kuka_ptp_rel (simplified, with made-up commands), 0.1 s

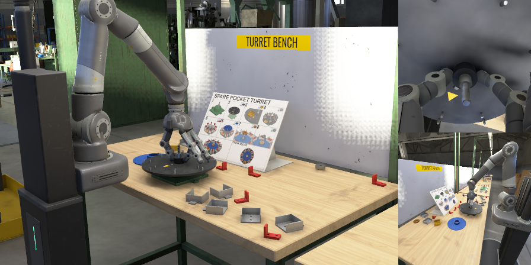R joints -20 5 -25 135 -12 48 50, 410 -38 943, -1 -3 -100, 38 -92 3, 34, tips 0 -29 175, 30 108 170, 0 28 178, -30 108 170. Torso joints 725. Base. Camera -671 -1422 1450, 63 74 -23, 75 -66 -3

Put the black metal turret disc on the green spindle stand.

PTP_REL {A1 -0.01, A2 -0.04, A3 0.00, A4 -0.06, A5 -0.06, A6 0.12, A7 0.00}
GRIP(40.7)
SET_thumb({thumb_x 0.0, thumb_y -2.4, thumb_z 0.1})
SET_index({index_x 0.0, index_y 1.0, index_z -0.7})
SET_middle({middle_x 0.0, middle_y 2.9, middle_z 0.1})
SET_ring({ring_x 0.0, ring_y 1.0, ring_z -0.8})
